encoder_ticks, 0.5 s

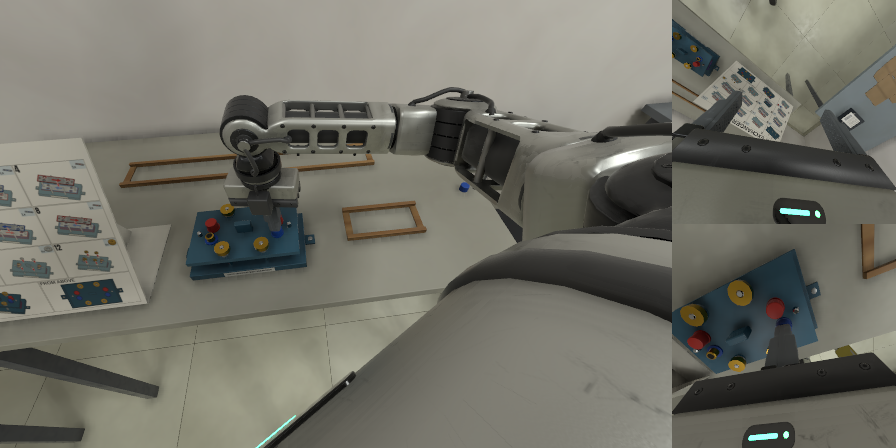R joints 62 36 -72 101 -112 95 98, 433 -142 911, 0 0 -100, -61 -79 0, 0. L joints -21 142 38 63 132 -113 10, 409 368 1353, 0 0 -100, 0 100 0, 110. Torso joints 463. Base. Head -36 52. Camera 99 -44 1329, 50 -36 -79, -59 -81 0
2750,2457,1232,3192,774,3126,3161,0,1804,3659,2485,2768,3553,761,2160,110,463,0,0,2048,1637,2641

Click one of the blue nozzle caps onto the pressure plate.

2754,2459,1234,3197,778,3132,3164,29,1804,3660,2485,2767,3553,760,2159,110,463,0,0,2048,1638,2640
